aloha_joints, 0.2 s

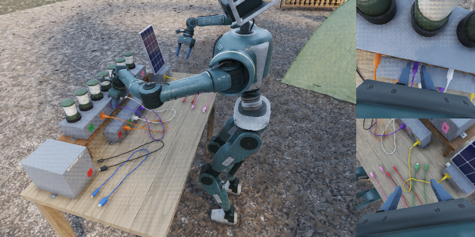R joints 106 83 -104 114 109 -68 -38, 417 -310 227, 20 43 -88, 91 -42 0, 75. L joints 82 33 -86 75 68 -72 44, 632 200 148, 37 0 -93, 0 -100 0, 25. Torso joints 419. Base. Camera -26 1058 813, 27 -75 -61, -95 -31 -5
[1.426, 0.584, -1.504, 1.308, 1.195, -1.250, 0.768, 0.23, 1.842, 1.448, -1.811, 1.982, 1.909, -1.183, -0.659, 0.68, 0.419, 0.000, 0.000, 0.000]

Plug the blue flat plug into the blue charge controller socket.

[1.479, 0.632, -1.528, 1.401, 1.224, -1.285, 0.821, 0.23, 1.845, 1.448, -1.808, 1.982, 1.911, -1.187, -0.657, 0.68, 0.418, 0.000, 0.000, 0.000]
